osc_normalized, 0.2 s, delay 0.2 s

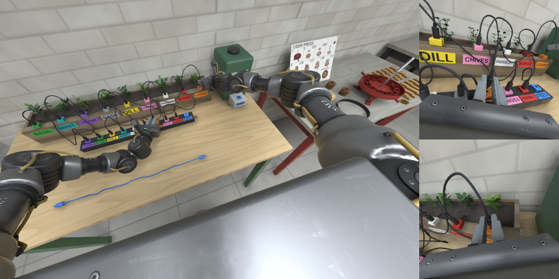R 829 -198 155, 84 36 -42, 39 -92 0, 12. L 698 111 75, 94 -29 -17, -30 -96 0, 12. Base. Camera 118 -22 636, 53 -17 -83, -31 -95 0

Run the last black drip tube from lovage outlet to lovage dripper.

[0.004, -0.003, -0.066, -0.006, 0.011, 0.010, 1.00, 0.003, 0.001, -0.053, 0.007, 0.020, 0.001, 1.00, 0.000, 0.000, 0.000]
